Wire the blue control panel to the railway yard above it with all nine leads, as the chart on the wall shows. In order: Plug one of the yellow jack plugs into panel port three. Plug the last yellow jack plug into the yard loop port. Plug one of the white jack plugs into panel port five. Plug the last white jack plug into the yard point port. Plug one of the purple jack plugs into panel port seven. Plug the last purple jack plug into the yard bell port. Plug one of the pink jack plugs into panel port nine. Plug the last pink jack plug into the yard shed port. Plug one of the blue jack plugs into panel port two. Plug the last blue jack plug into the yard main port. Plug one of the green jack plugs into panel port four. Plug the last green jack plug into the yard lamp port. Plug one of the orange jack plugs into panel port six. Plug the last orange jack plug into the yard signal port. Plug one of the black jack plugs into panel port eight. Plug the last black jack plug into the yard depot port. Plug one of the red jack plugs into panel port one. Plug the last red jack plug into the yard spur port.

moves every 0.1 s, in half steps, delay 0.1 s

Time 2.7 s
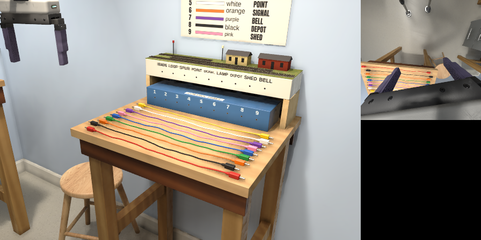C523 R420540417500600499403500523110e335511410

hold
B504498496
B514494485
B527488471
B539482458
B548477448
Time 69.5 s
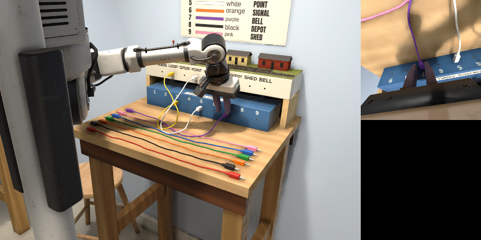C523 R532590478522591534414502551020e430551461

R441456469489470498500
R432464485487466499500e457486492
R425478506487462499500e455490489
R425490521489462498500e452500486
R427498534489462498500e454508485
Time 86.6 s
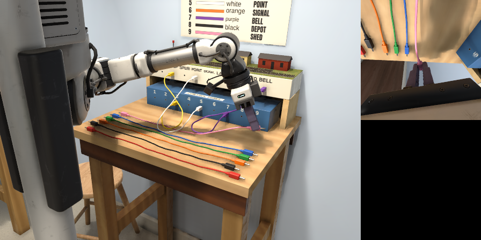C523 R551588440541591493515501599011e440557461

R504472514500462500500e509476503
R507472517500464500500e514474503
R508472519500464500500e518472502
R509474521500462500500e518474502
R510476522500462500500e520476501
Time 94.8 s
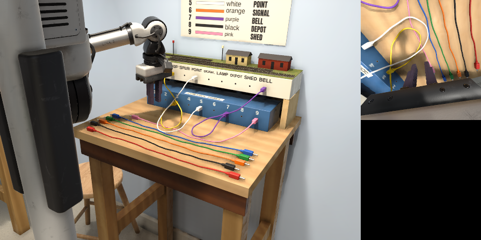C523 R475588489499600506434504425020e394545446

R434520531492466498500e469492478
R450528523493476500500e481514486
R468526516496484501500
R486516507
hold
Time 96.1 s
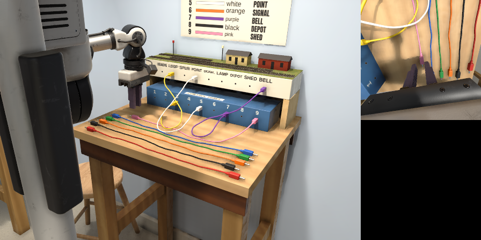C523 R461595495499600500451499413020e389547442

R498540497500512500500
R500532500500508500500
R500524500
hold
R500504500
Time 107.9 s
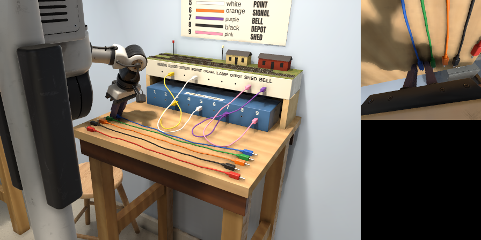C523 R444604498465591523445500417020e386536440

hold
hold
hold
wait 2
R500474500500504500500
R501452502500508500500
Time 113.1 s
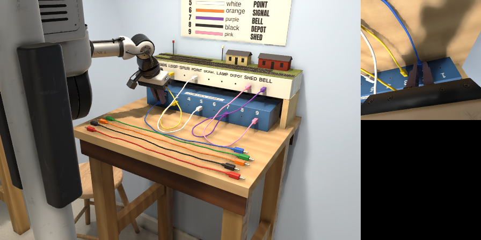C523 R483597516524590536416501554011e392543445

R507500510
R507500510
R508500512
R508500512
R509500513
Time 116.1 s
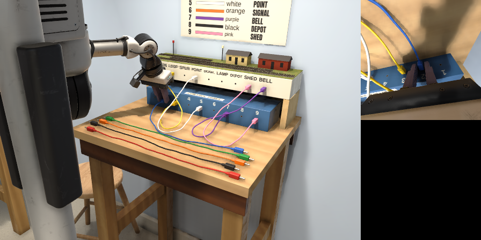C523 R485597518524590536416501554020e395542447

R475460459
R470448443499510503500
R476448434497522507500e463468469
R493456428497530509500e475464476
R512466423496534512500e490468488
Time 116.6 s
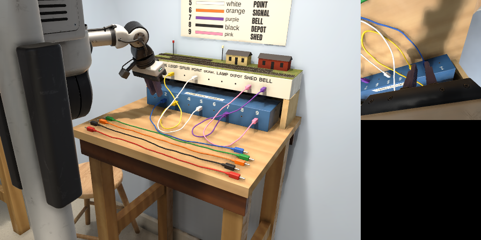C523 R479585504525592532424498565020e386535440

R532480424496536512500e507478503
R547492429496536512500e519482514
R559502433496536512500e530486524
R561506436496536512500e538488528
R562508438496536512500e548492533
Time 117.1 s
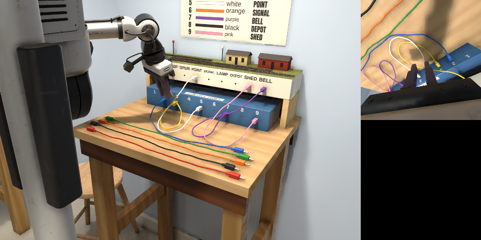C523 R491583485523595522449493586020e391531444

R562508438496536512500e550488532
R562508438496536512500e555492533
R561508441496536512500e557492532
R561508441495536511500e563490530
R560508439497536509500
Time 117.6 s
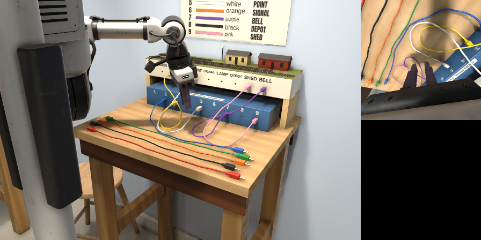C523 R508585468518598511481492598020e407528453

R560508439498536511500
R560508439496536512500
R561508441496536512500e580496524
R559508440496536512500e584492519
R559508440498536511500e586496515
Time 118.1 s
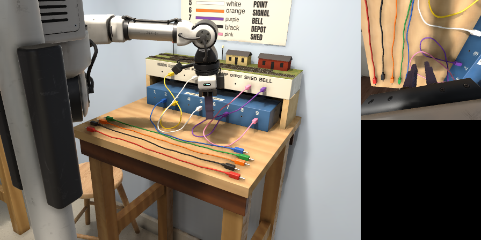C523 R522587453511599505512494599020e423527458

R560510442498534511500e589500511
R558516443498534511500e586504508
R554520448497532509500e583506503
R540526459497524507500
R526526474499514506500
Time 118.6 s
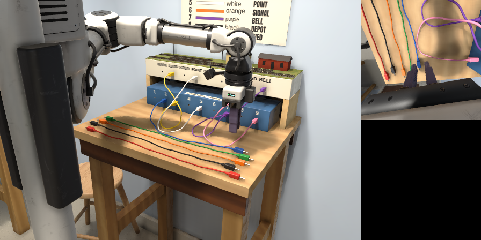C523 R537591438501600500543499591020e447527461

R511518488499506503500
R505506497500502500500
hold
R500500500
hold
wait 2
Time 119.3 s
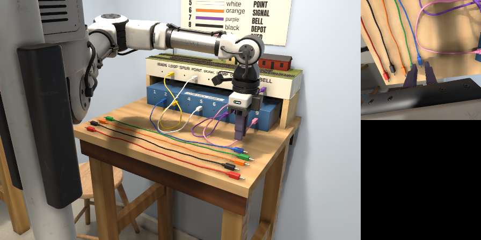C523 R539594436500600500547500588020e452529461

R499514498500502500500
R499530496
R498538494499502498500
R499538496499502498500
R499532498500502500500
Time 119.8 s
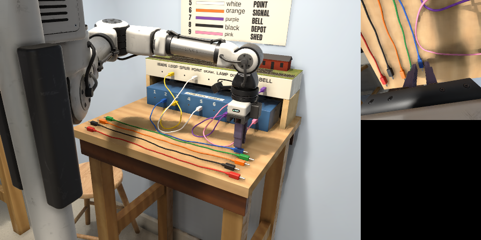C523 R539601435500600499548500588020e452534462

R500524500e503506501
R500514500e504500499
hold
hold
R500500500500500500480
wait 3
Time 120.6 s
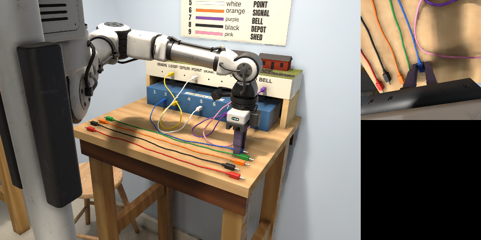C523 R539605435500600500548500588020e453535462

hold
hold
hold
hold
R500470500500496500500
R498438501500492500500
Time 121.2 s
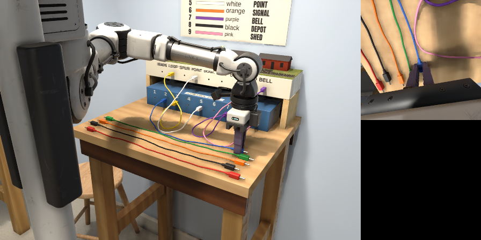C523 R539604435500600500548500588011e453535462

R489416512500482500500e481456496
R477412527500470500500e465450494
R461424550500464500500e446460495
R446444567500464500500e432472494
R438466577498464501500e426482493
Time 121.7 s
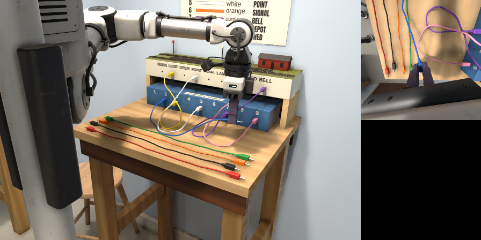C523 R531582445500600500524500597011e441523460

R434480582498462501500e427488491
R433486584500464500500e430492488
R433486584500464500500
R433486584500464500500
R432486583500464500500e447494485
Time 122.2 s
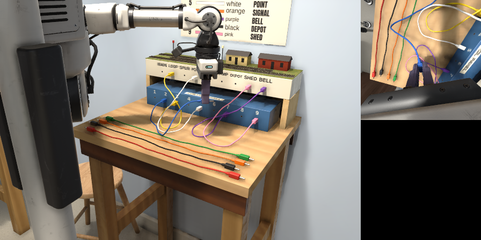C523 R514578467501600499490501599011e423522457

R432486583501464502500e451492484
R432484583501464502500e459490484
R433486584500464500500e465496487
R433486584500464500500e471496488
R433486584501462502500e476496489
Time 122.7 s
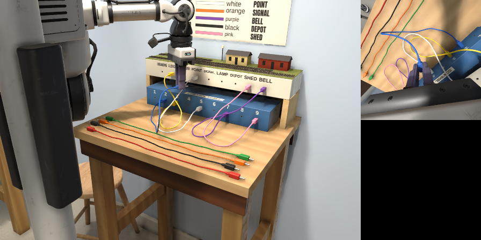C523 R496574490501600498457502590011e412521453

R434484582501462502500e485492491
R432484583500464500500e488496493
R433486584500464500500e496498498
R441492589501464502500e511502505
R452498591503464501500e526506514
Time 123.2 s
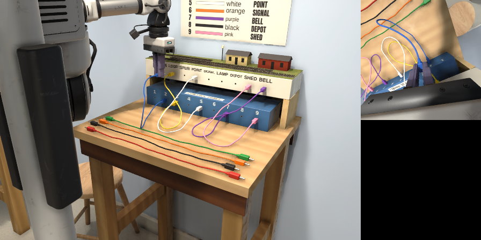C523 R480571510501600498431502573011e410520452

R476510587503468501500e545510521
R497522579501472502500
R515524559501482502500
R520520537502492499500
R515512519502498499500
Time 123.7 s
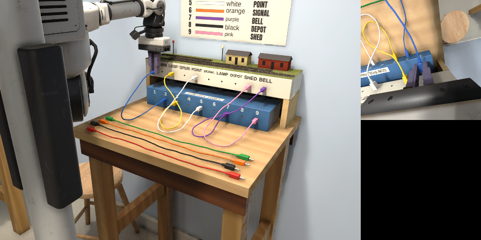C523 R476575530501600498416502554011e422523457

hold
hold
hold
hold
hold
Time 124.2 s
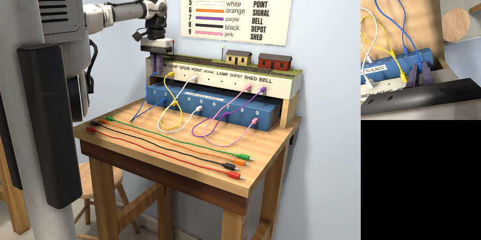C523 R478576531501600499416502554011e425525458

hold
R501500502
R505500504
R506500506
R505500508
R507500510
R507500510
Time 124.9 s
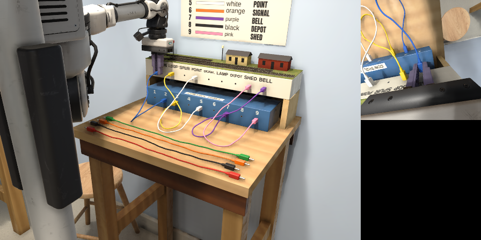C523 R479576533501600498416502554011e428525459

R507500510
R507498510
R508498512
R508498512
R509498513
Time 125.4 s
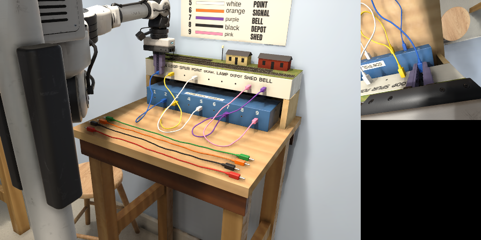C523 R480576535500600497416502554011e432526460

R510498515
hold
R503498505
R501500502
R501500497
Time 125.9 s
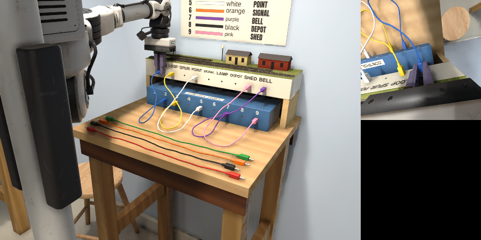C523 R480576536500600498416501554011e433526460

hold
hold
R502498499500500500500
R501498497500500500515
R499498498500500500509
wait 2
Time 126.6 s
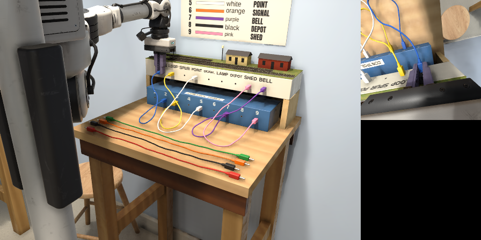C523 R480576536501600499416501554011e432526460

hold
R500500500
hold
hold
hold
R492482488502496499500
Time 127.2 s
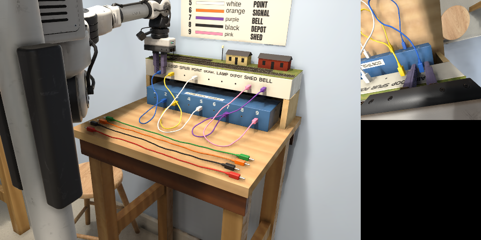C523 R480576535501600499416501554020e432526460

R482466476503488501500e457472485
R474466467507478503500e441468479
R471482466509470503500e437472477
R469496468511466502500
R468504466511464502500
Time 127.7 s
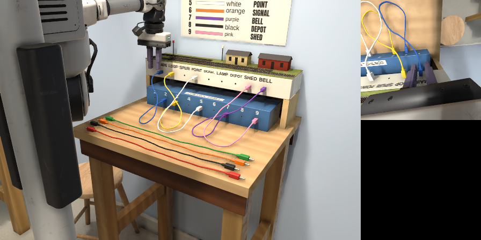C523 R475570529499600505407497538020e420520456

R468510466511466502500
R468514466510466501500
R469518468510466501500e455486475
R469518468509464503500e462484475
R469518468509464503500e465486475
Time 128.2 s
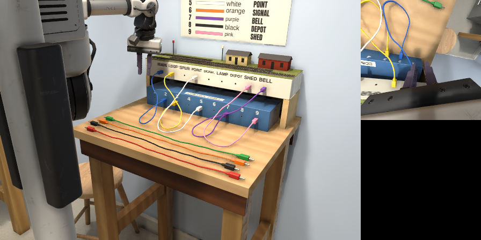C523 R466573519493599515400493502020e404516448

R469520468511466502500e465488475
R468520469511466502500
R468520469511466502500e468504480
R468520469511464502500e468518485
R469520468511464502500e470514484
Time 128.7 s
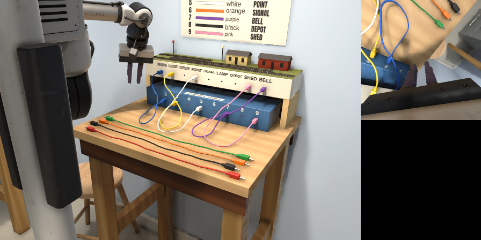C523 R458578511486597521404492473020e396514443

R469518468509466503500e474502481
R468520466509466503500e478494481
R468520466511466502500e481492482
R468520469511464502500e482494483
R469522468511464502500e486496485
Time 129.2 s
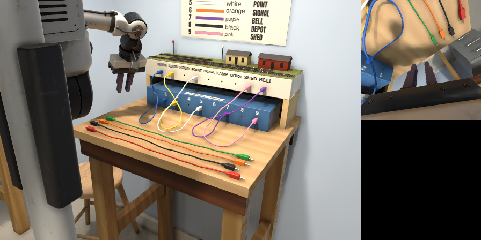C523 R449584501475594524420494440020e389515437

R469522468511466502500
R469524468511466502500
R470526469509466503500
R475528473507474503500
R482526480506482501500
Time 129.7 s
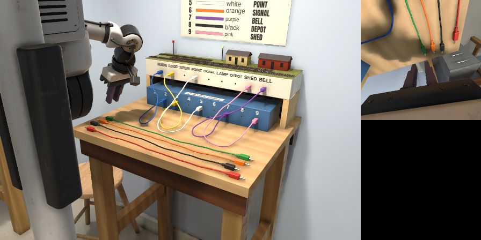C523 R441590494466591524441499420020e386515434

R490518488
Re502494499
hold
hold
hold
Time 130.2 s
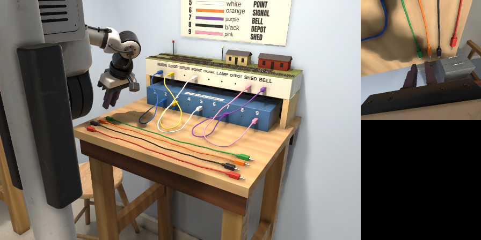C523 R440593491465591523445500416020e385516434

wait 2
R500516500500498500500
R499532498
R499540498499498498500
R499540498
R499534498
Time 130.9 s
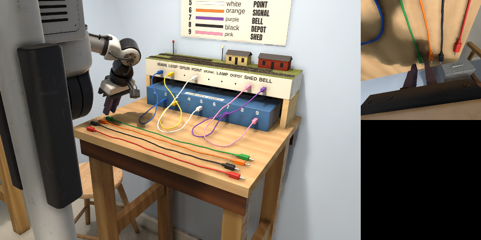C523 R440599491465591522446500416020e385519435

R500524500
R500514500
hold
hold
R501498502500500500480
hold
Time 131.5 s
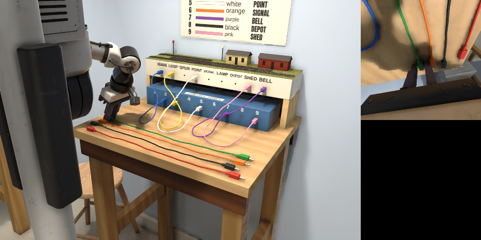C523 R439604491465591522446500416020e384523436

R500500500
hold
hold
hold
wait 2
R500472500500504500500e500478493
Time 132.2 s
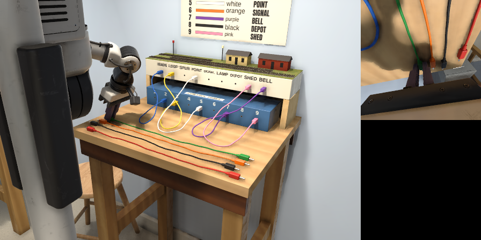C523 R440604491465591522446500416011e384523436

R501444502500510500500e496462483
R504432502500520500500e492460477
R510436501500530500500e488470474
R521440503500536500500e485494481
R529444505500538500500e486510490
